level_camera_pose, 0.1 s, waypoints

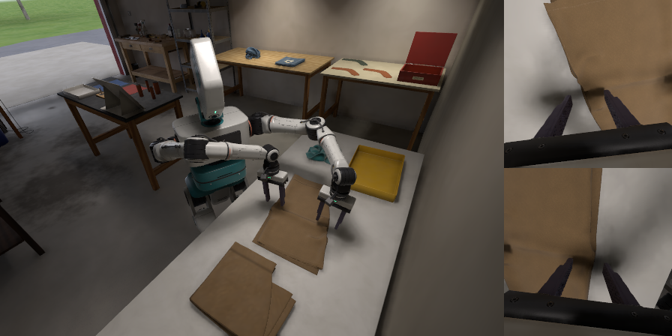R 66 821 815, 9 99 -6, -84 11 53, 66. L 277 822 683, -8 99 6, -84 -10 53, 70. Base. Camera 872, -3 61 79, 100 5 0
R517705454509599494416511553066 L569706421492599506416490553070 B500500500

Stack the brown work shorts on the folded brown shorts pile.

R517706454 L569706421491599506417489554070
